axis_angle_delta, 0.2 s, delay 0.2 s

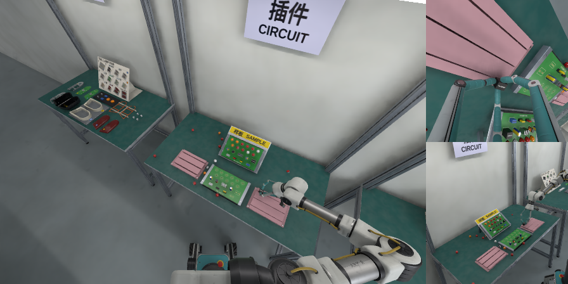R 463 -321 797, 24 33 -91, 43 81 40, 15, tips 0 -9 198, 13 9 199, -14 10 199. Base. Camera 73 -10 1880, 59 1 -81, 0 -100 -1

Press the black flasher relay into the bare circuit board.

position: -0.2 0.2 0.3; rotation: 0.06 0.15 -0.99 1.0; gripper: 0.1; thumb: 0.0 0.4 -0.1; index: -2.6 -0.6 -1.0; middle: 2.5 -0.7 -1.0
base: 0.0 0.0 0.0
